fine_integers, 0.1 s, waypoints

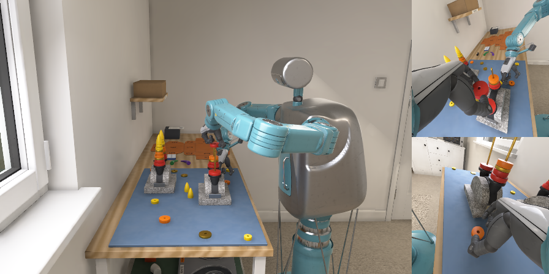R 373 -138 40, -33 27 -91, 63 78 0, 31, tips 16 15 108, 16 79 109, 6 44 74. L 440 47 240, -33 -27 -91, -66 75 1, 23, tips 17 -20 106, 16 -73 108, 6 -44 64. Base. Camera 514 1286 573, -3 -97 -23, -100 2 1
37311,-13799,4016,-9066,-25687,-2046,3105,1588,1519,10762,1573,7875,10866,636,4372,7408,44008,4745,24046,9591,-25456,2016,2342,1668,-2049,10605,1645,-7335,10755,622,-4448,6447,0,0,0

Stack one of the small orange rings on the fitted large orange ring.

37297,-13736,4060,-8995,-25684,-1947,3182,1581,1527,10764,1567,7891,10870,638,4334,7382,44029,4447,23257,9597,-25449,2110,2115,1667,-2198,10583,1680,-7016,10669,623,-4411,6567,-23,-32,-3
